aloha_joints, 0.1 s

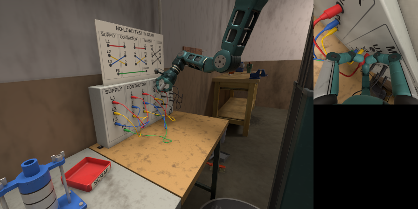R joints 22 11 92 42 -94 38, 553 -75 214, 67 -1 -74, 27 -92 26, 8, tips 0 -14 137, 7 4 134, -12 7 136. Torso joints 831. Base. Camera 47 667 381, 56 -79 -27, -82 -57 -4
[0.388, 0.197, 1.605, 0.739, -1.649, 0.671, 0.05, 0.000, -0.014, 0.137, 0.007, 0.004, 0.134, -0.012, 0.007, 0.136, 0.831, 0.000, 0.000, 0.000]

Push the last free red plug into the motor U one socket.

[0.388, 0.204, 1.596, 0.738, -1.647, 0.669, 0.00, 0.000, -0.010, 0.133, 0.006, 0.004, 0.134, -0.007, 0.004, 0.132, 0.831, 0.000, 0.000, 0.000]
